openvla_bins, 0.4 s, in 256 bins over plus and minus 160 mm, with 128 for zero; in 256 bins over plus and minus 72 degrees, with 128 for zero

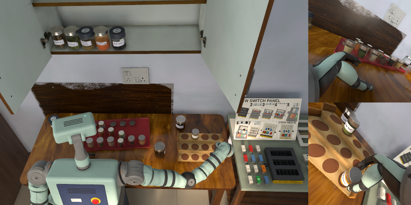R 407 320 1699, 4 69 72, 3 -72 69, 58, tips 13 4 104, 18 75 105, 3 74 105. L -400 381 1751, 93 6 37, 22 70 -68, 66, tips 13 0 104, 18 -78 106, 3 -78 105. Base. Camera 2267, -4 -69 -73

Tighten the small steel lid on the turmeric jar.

128 119 119 130 165 168 184 128 128 128 128 128 128 128 128 128 128 128 128 128 128 128 208 128 128 128 128 128 128 128 128 128 128 128 128
